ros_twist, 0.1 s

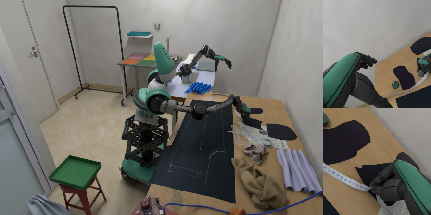R 787 -98 822, 6 1 -100, 100 3 7, 0, tips 14 44 124, 24 48 125, 7 51 125, -10 40 60, -21 39 55. L 621 100 1171, 33 -8 -94, -92 20 -34, 96, tips 15 12 123, 21 -106 124, 4 -106 125, -13 -107 122, -28 -104 102. Base. Camera 92 -1452 1731, 1 86 -51, 100 -2 -1

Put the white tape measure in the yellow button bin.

right_twist: {linear: {x: -0.001, y: 0.000, z: 0.062}, angular: {x: -0.01, y: -0.07, z: 0.00}}
right_gripper: {position: 0.000}
right_thumb: {thumb_x: 0.000, thumb_y: 0.000, thumb_z: 0.000}
right_index: {index_x: 0.000, index_y: 0.000, index_z: 0.000}
right_middle: {middle_x: 0.000, middle_y: 0.000, middle_z: 0.000}
right_ring: {ring_x: 0.000, ring_y: 0.000, ring_z: 0.000}
right_little: {little_x: 0.000, little_y: 0.000, little_z: 0.000}
left_twist: {linear: {x: 0.000, y: 0.000, z: 0.000}, angular: {x: 0.00, y: 0.00, z: 0.00}}
left_gripper: {position: 0.096}
left_thumb: {thumb_x: 0.000, thumb_y: 0.000, thumb_z: 0.000}
left_index: {index_x: 0.000, index_y: 0.000, index_z: 0.000}
left_middle: {middle_x: 0.000, middle_y: 0.000, middle_z: 0.000}
left_ring: {ring_x: 0.000, ring_y: 0.000, ring_z: 0.000}
left_little: {little_x: 0.000, little_y: 0.000, little_z: 0.000}
cmd_vel: {linear: {x: 0.000, y: 0.000}, angular: {z: 0.00}}
